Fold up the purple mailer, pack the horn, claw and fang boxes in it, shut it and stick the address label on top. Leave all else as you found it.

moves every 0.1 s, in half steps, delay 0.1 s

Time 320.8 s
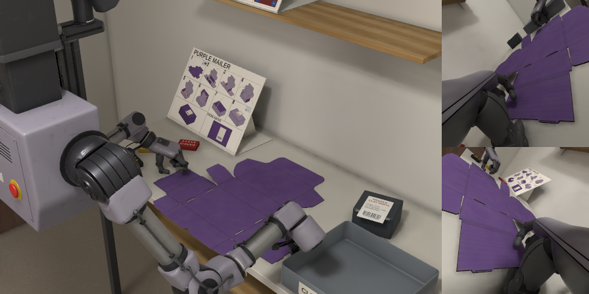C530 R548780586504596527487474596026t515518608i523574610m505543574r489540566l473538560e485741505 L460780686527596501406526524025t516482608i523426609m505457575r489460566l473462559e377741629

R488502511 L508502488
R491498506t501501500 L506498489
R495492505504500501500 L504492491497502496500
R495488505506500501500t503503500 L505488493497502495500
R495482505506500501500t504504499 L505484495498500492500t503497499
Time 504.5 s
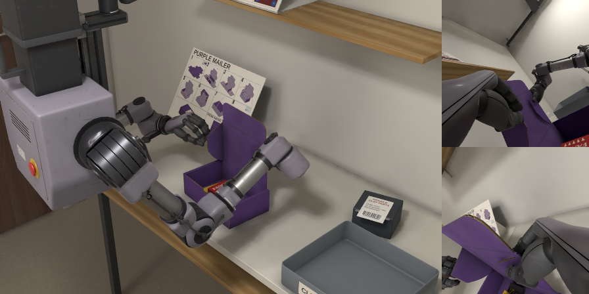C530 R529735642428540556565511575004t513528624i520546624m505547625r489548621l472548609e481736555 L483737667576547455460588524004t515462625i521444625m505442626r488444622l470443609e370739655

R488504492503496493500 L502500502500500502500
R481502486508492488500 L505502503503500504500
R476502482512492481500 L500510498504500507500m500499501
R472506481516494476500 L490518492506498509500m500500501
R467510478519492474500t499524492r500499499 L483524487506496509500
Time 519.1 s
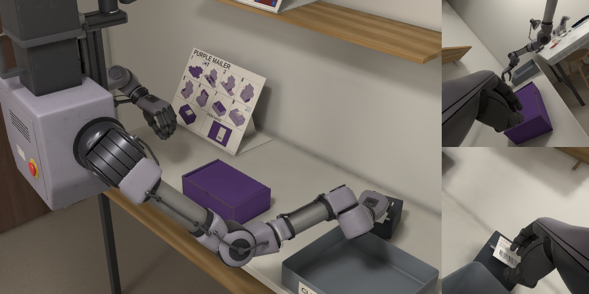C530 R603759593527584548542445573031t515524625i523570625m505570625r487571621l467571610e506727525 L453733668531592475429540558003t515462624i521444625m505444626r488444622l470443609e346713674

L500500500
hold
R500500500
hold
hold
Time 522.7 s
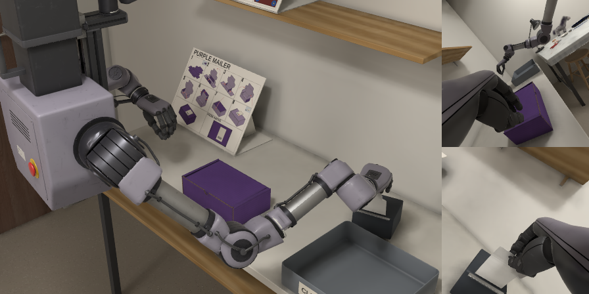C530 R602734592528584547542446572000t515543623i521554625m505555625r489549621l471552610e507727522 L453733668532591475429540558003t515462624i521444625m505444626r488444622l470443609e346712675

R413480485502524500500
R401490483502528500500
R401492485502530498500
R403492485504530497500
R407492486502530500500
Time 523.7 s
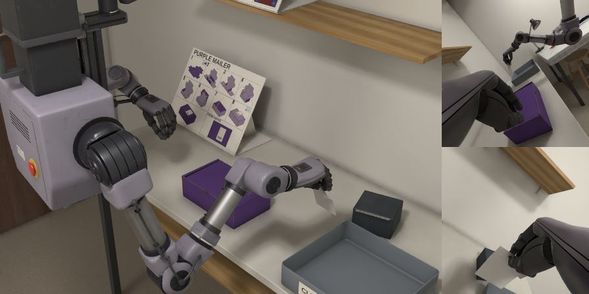C530 R563726584546582534567443548000t515543623i521554625m505555625r489549620l471552610e468749526 L453733668531592475429540558003t515462624i521444625m505444626r488444622l470443609e346712674

hold
hold
B499506501
B496517504
Rt502507498m500495498r500501500 B493531507
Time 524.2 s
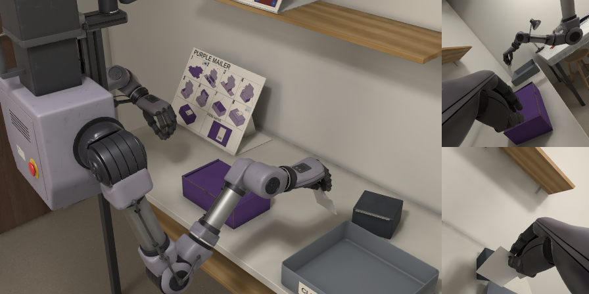C530 R563726584547582534566442548000t515543623i521554625m505555625r489549620l471552610e467749526 L453733668532591475429541558003t515462624i521444625m505444626r488444622l470443609e345712675

B490543510
B488552511
B487558513
B486563514
B485565515
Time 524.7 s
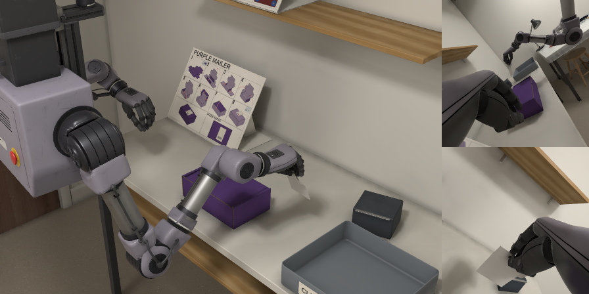C530 R545726605545582535565443550000t515543624i521554625m505554625r489550620l471552610e451749543 L432733685532591476427540556003t515462624i521444625m505444626r488444622l470443609e324712688

B486564514
B487559513
B488553512
B490544510
B492534508
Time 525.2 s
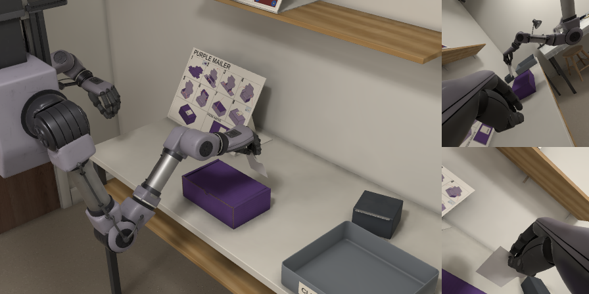C530 R517726634543582538562443553000t515543624i521554625m505554625r489550620l471552610e427749567 L400733709534592478425540552003t515462624i521444625m505444626r488444622l470443609e293712705

B495522505
hold
hold
hold
R500522502 B500501500
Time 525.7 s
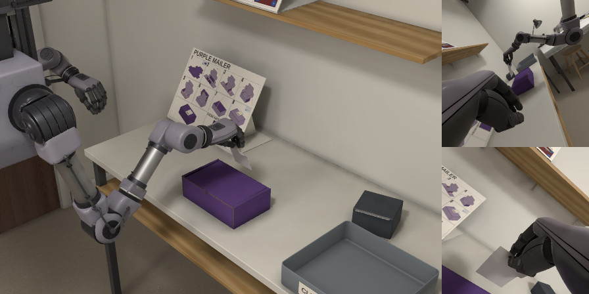C530 R508726642543582538561442554000t515543624i521554625m505554625r489550620l471552610e419749575 L390733715534591478424541551003t515462624i521444625m505444626r488444622l470443609e283712710

R497544505
R491552498
R487544488
R482540483
R480538484
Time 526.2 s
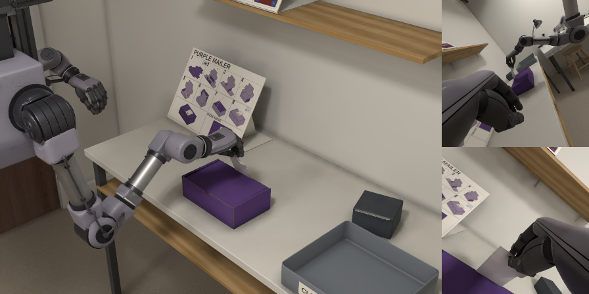C530 R507735642543582538561443554000t515543624i521554625m505554625r489550620l471552610e414750571 L390733715534591478424540551003t515462624i521444625m505444626r488444622l470443609e283712710

R480538482t501508497i499491497m500495498r500501500l500499500
R480540480t501509497
R480540482
R480540484498500500500t501510497
R483540487t501511496
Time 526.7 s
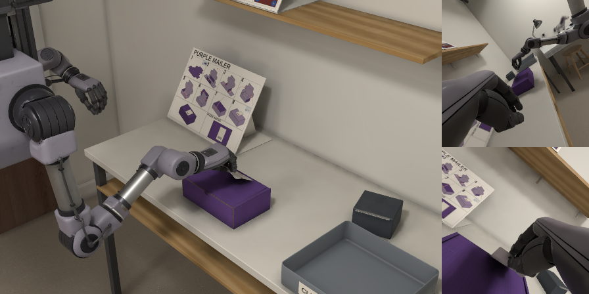C530 R501746637543582538561443554000t515542624i521553625m505553625r489551620l471551610e403752562 L390733715534591478424540551003t515462624i521444625m505444626r488444622l470443609e283712710

R485540489l500499500
R490538490
R492532491
R497518495
R500508498
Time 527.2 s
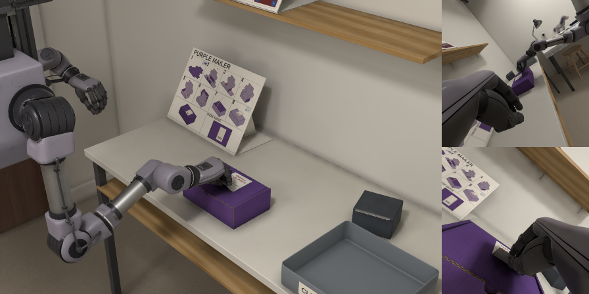C530 R498755634543582538561443555000t515542624i521553625m505554625r489552621l471550610e399752559 L390733715534591478424540551003t515462624i521444625m505444626r488444622l470443609e283712710

hold
hold
R509500502490500512500t501508498i500494498m500497499
R517500505480500522500t500503499i500498499m500499499r500499500
R520498508475500528500t500500499i500501500m500501500r500501500
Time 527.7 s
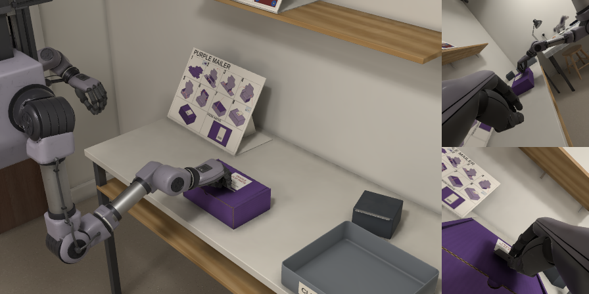C530 R498756634540584536563446556000t515541624i521552625m505553625r489552621l471550610e400752559 L390733715534592478424540551003t515462624i521444625m505444626r488444622l470443609e283712710

R514502507473500530500t500500499l500501500
R510504508473500530500t500499500i500501500m500501500r500502500l500502500
R512506510473500530500i500501500m500501500r500502500
R510508510473500530500t500500499i500503500m500503500r500504500l499504500
R508508511473500530500t501497499i501508500m500507500r499507500l499503499
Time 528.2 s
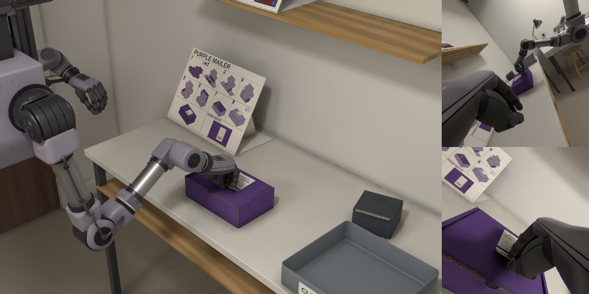C530 R501757635517597515573477565005t514535625i521554625m505556625r489554621l471552610e415750571 L390733715534591478424540551003t515462624i521444625m505444626r488444622l470443609e283712710

R506510507475500528500t501494499i501513500m500511501r499510501l497512500
R501508504480500522500t501490499i502516500m500515501r499511501l497515500
R498506500485500517500t501486499i501512500m500516500r499511500
R497502496488500513500t501483499i501509501m500513500r499511500l497512500
R497502496490500510500t501481498i501512501m500514500r499511500l497513500
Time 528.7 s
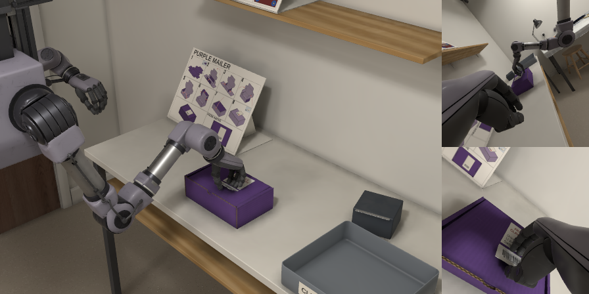C530 R502758636496600496575506566030t515526624i522569624m505572624r487569622l468567609e426746583 L390733715534591478424540551003t515462624i521444625m505444626r488444622l470443609e283712710

R495502497491500508500t500478498i502518501m500516500r499511500l497513500
R493504495491500508500t499479499i502523500m500519500r499511500l498509500
R495504497493500507500t499492502i502525499m500520500r499511500l498509499
R498506498493500507500i503528497m500520499r499510500l498509499
R495508497t500498502i503527496m500519499r499509500l498509498
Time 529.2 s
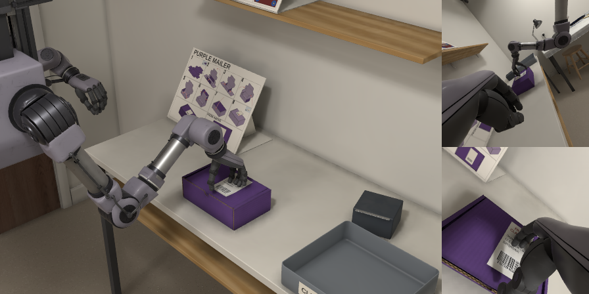C530 R501757634489599489574515566074t515500623i524585625m505592624r486587622l464585609e429744586 L390733715534591478424540551003t515462624i521444625m505444626r488444622l470443609e283712710

R493510497495500505500i502520496
R493510497495500507500t500498500m500511500l499503499
R495508497493500507500i499491503m500509501r500501500
R493508497493500507500i498485505m500507502
R493510495i499486504m500505502
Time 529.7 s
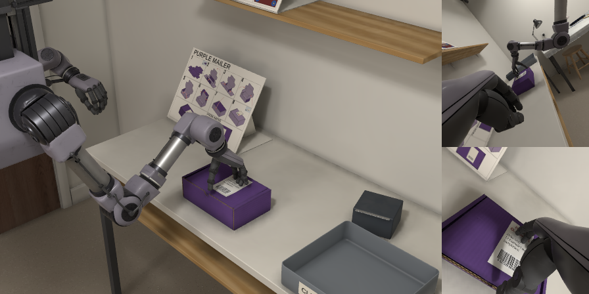C530 R500756634486598487573519565094t515498624i526610622m505603623r485595622l462595607e430743587 L390733715534591478424540551003t515462624i521444625m505444626r488444622l470443609e283712710

R493510495m500503502
R496502499500500502500m500501502
R503494505505500497500m500499502
R514494518512500487500m500497501
R524498526518500480500m500494500
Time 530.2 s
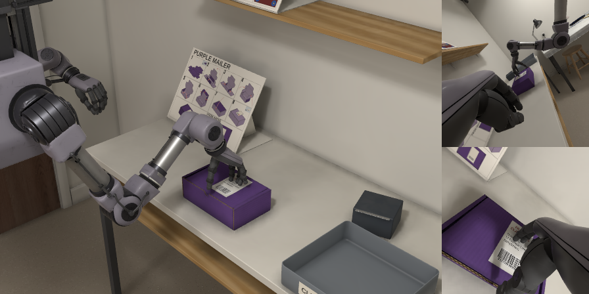C530 R500755634488599489574517565088t515498624i525596626m505605626r485596622l462595607e430743587 L390733715534591478424540551003t515462624i521444625m505444626r488444622l470443609e283712710

R524504528522500477500m500492500
R521506524520500478500
R511502514513500485500m500497500
Rm500499499
hold
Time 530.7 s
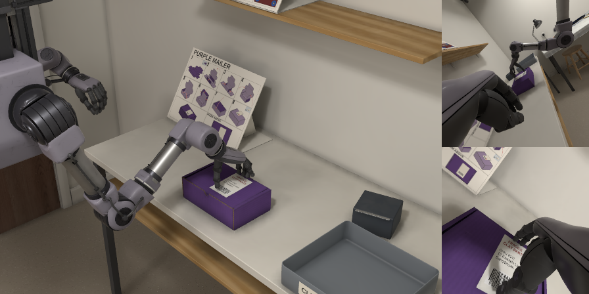C530 R505755640503600503575496566084t515498624i525596626m505597626r485596622l462595607e426745584 L390733715534591478424540551003t515462624i521444625m505444626r488444622l470443609e283712710

hold
R502510502500498500500
R502520502
R502522500
R500518500
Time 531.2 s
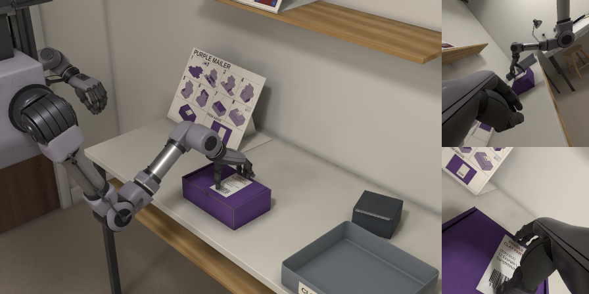C530 R506757640504600503574495567083t515497624i525596626m505596625r485596622l462595607e425746584 L390733715534591478424540551003t515462624i521444625m505444626r488444622l470443609e283712710

hold
hold
R498510498
Rt500502501
Rt500504501m500498501r500499500l500499501
Rt500507500i500496499m500495500r500495500l501496502
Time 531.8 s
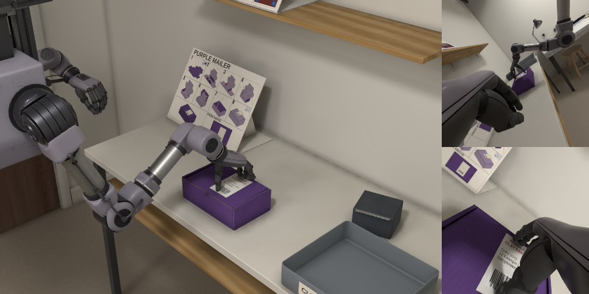C530 R506758641504600503574495567085t515496624i525596626m505596625r485596622l462595607e425746584 L390733715534591478424540551003t515462624i521444625m505444626r488444622l470443609e283712710

Rt500511500i499492500m500491500r501492500l501493502
Rt500513500i499491500m500488500r501490500l502491502
Rt500515500i499490500m500488500r501490500l502491501
Rt500515501i499490500m500488501r501489500l502493499
Rt500515501i499489500m500488501r501489500l501496498
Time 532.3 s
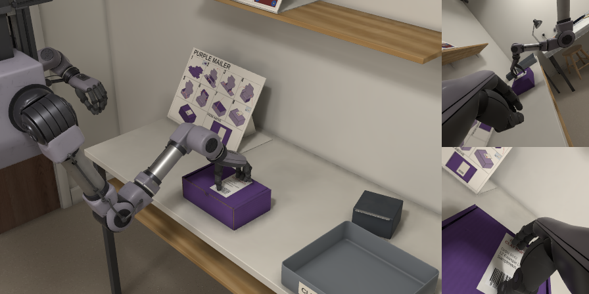C530 R506758640504600503574495567066t515502624i524584625m505583625r486582622l465580611e425746584 L390733715534591478424540551003t515462624i521444625m505444626r488444622l470443609e283712710

Rt500515501i499489500m500489500r501489500
Rt500513500i499489500m500488500r501490500l501497499
Ri499489500m500489500r501490500l501493500
Rt500512500i499494500m500495500r500495500l502491500
Rt501512500i499493500m500495500r500496500l502490500
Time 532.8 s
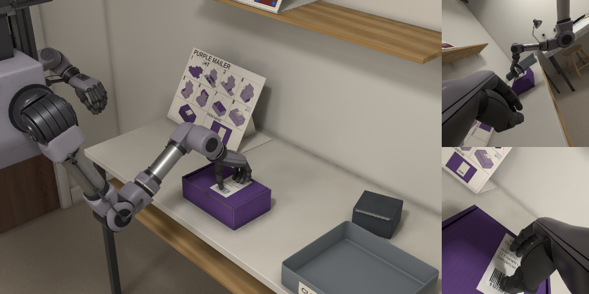C530 R506758640504600503574495567042t514510624i522568626m505565626r488566622l467572609e425746584 L390733715534591478424540551003t515462624i521444625m505444626r488444622l470443609e283712710

Rt501514500l501495500
Rt501514500l501496500
Rt501516499i500498499
Rt501517499
Rt501513499
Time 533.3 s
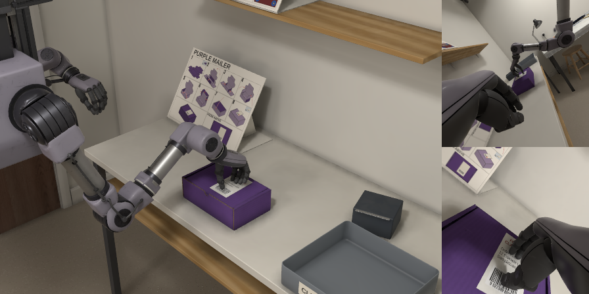C530 R506758640503600503574496567033t514514625i522562625m505562626r488563622l469563609e425746584 L390733715534591478424540551003t515462624i521444625m505444626r488444622l470443609e283712710

Rt502524496i499491498m500496498
Rt504539488i499483494m500491496
Rt506549479i498479490m500489494
Rt504528486i499489494m500494497
Rt500488506i501511504m500509504
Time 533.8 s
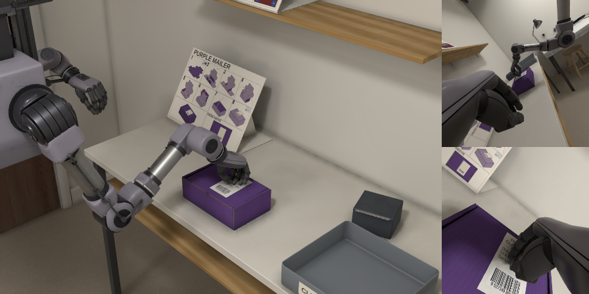C530 R506759640504600503574495567000t515545618i521551621m505553621r488563622l469563609e425746583 L390733715534591478424540551003t515462624i521444625m505444626r488444622l470443609e283712710

Rt500485506i501511504r500499500
Ri501511504
Rt499489503i501509503m500505502
Rt499491503i501508502
Rt499491503m500503501
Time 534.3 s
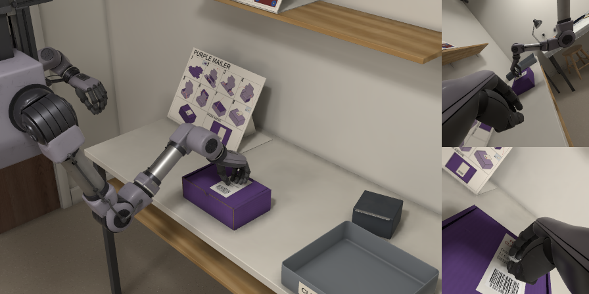C530 R506758640505600504574494567010t515535623i522560625m505561625r488562622l469563609e425746583 L390733715534591478424540551003t515462624i521444625m505444626r488444622l470443609e283712710

Rt500492503m500502501
Rt500492502m500501500
Rt500491502i500501500m500499499
Ri500497499
R495512497498500502500t499490502m500499500
R502508502490500512500i500497500
R507506507482500520500t499489502
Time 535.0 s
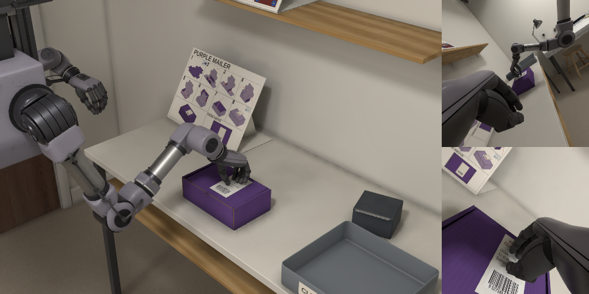C530 R507758641504600504574494567014t515534624i522564625m505563625r488562622l469563609e425746583 L390733715534591478424540551003t515462624i521444625m505444626r488444622l470443609e283712710

R512506510478500523500
R512508510480500522500t500502499
R515508511485500517500t500506499i500505501
R517506513490500510500t500506499i501507502
R515506515493500506500t500504499i501509502m500505502
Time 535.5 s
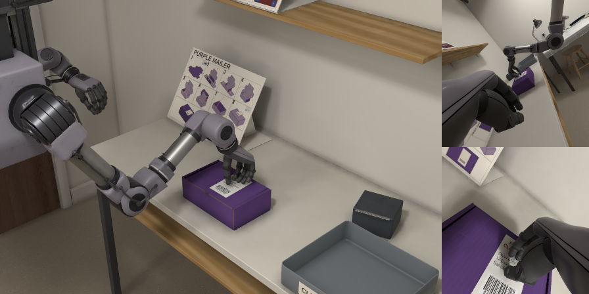C530 R509758643487598489573517566015t515527625i521556623m505559624r488562622l469563609e436738593 L390733715534591478424540551003t515462624i521444625m505444626r488444622l470443609e283712710

R513506516i501511503
R508506511i501512503m500506503
Ri501512503m500507503
Ri501513503m500507503
Ri501513504m500507503
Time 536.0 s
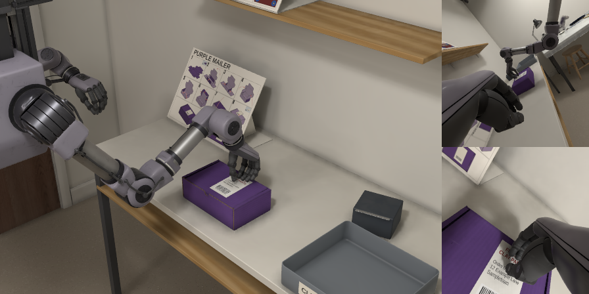C530 R512758645484598486573521565012t515532624i521558624m505560624r488562622l469563609e439735597 L390733715534591478424540551003t515462624i521444625m505444626r488444622l470443609e283712710

R498504500502500500500t500498500i501516503m500510503r500503500l499502500
R498482498507500494500t500494500i502521503m500514503r499506500l499506500
R497456495512500487500t500491500i502524501m500518501r499509500l498509500
R499432476516500480500t500490500r499510500l498510500
R503418453520500478500t500490500i500502499m500505498r499510500l498509500
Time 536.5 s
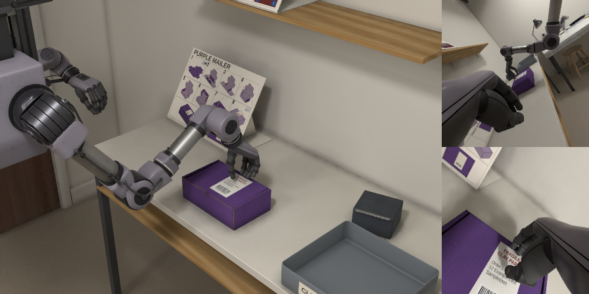C530 R512752645491599492574512566039t515524624i524581626m505577627r487570622l467571609e438737594 L390733715534591478424540551003t515462624i521444625m505444626r488444622l470443609e283712710

R506418421522500477500i500496499m500500499
R508428400520500478500i500495499
R509434392520500478500i500497500m500499500l500501500
R506440401518500480500
R504450420517500484500
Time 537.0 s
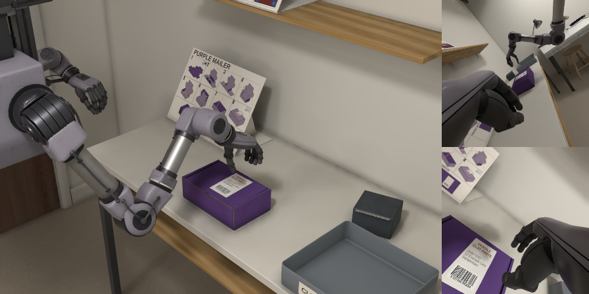C530 R514734626510599508574487566047t515516624i523578625m505578625r486578622l465578609e443739564 L390733715534591478424541551003t515462624i521444625m505444626r488444622l470443609e283712710

R503464442512500489500
R502480469507498494500
hold
hold
hold
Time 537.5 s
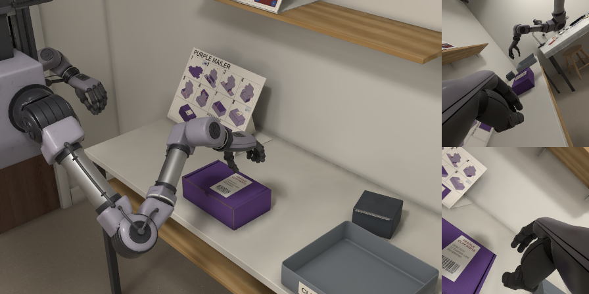C530 R515725613519597517571474565047t515516624i523578625m505578625r486578622l465578609e448725529 L390733715534591478424540551003t515462624i521444625m505444626r488444622l470443609e283712710

Lt500501500i500499500m500499500r500499500l500499500
Lt500505500i500496500m500495500r500495500l499495500
Lt500508500i501492500m500492500r499492500l499494500
Lt500510500i501490500m500490500r499490500l498491500
Lt500511500i501489500m500489500r499490500l498489500
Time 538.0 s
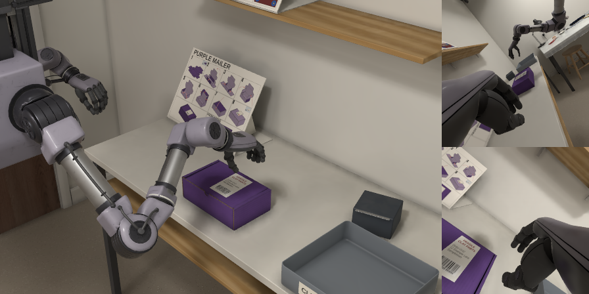C530 R515726613519597517571474565047t515516624i523578625m505578625r486578622l465578609e448724529 L390733715534591478424540551011t515466624i522440625m505440626r488439622l469439609e283712710

Lt500511500i501489500m500489500r499490500l498489500
Lt500509500m500492500r499492500l498492500
Lt500505500
hold
hold
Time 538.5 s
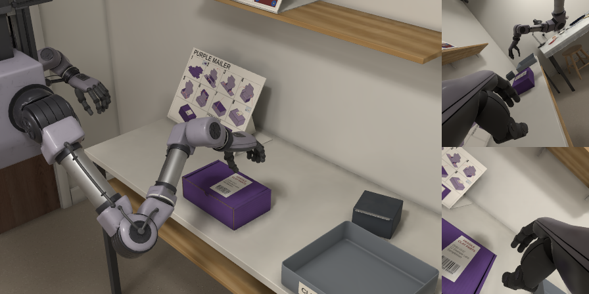C530 R515726613519597517571474565047t515516624i523578625m505578625r486578622l465578609e448725529 L390733715534591478424540551040t515481624i523425625m505425626r487425622l466425610e283712710

hold
hold
hold
hold
hold
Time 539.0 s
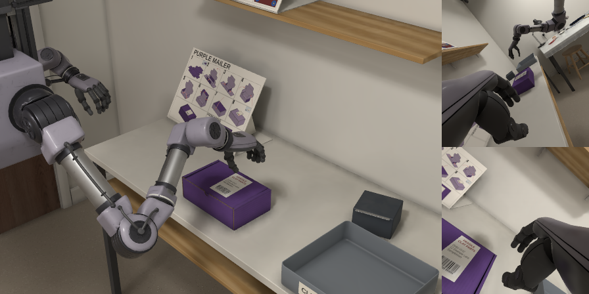C530 R515726613519597517571474565047t515516624i523578625m505578625r486578622l465578609e448725529 L390733715534591478424540551041t515481624i523425625m505425626r487424622l466424610e283712710

hold
hold
hold
hold
hold
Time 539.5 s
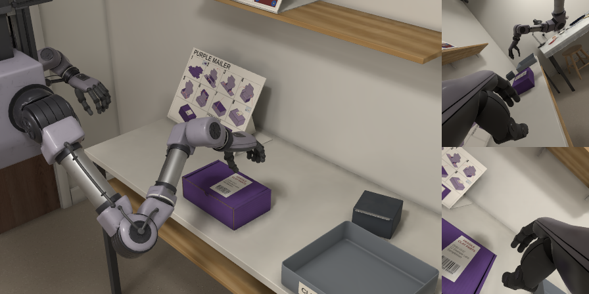C530 R515726613519597517571474565047t515516624i523578625m505578625r486578622l465578609e448725529 L390733715534591478424540551041t515481624i523425625m505425626r487424622l466424610e283712710

done
